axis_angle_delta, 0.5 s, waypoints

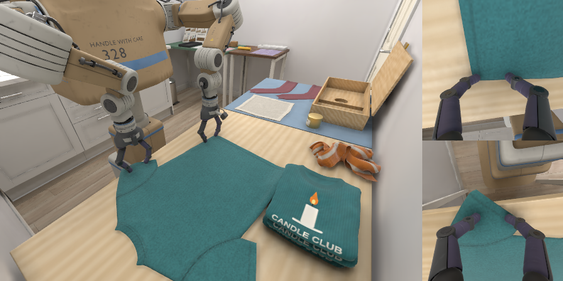R 235 -169 16, 1 0 -100, 16 99 0, 44, tips 0 -31 146, 0 30 146. L 345 116 17, 0 0 -100, -17 -99 0, 45, tips 0 31 146, 0 -31 146. Base. Camera 740 -439 468, -48 67 -57, 82 57 -1

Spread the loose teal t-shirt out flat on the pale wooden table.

right position: 0.0 0.0 0.2; rotation: 0.01 0.82 -0.57 0.1; gripper: 4.5; thumb: 0.0 0.0 0.0; index: 0.0 0.0 0.0
left position: 0.0 0.0 0.0; rotation: -0.98 0.19 0.00 0.2; gripper: 4.5; thumb: 0.0 0.0 0.0; index: 0.0 0.0 0.1
base: 0.0 0.0 0.0
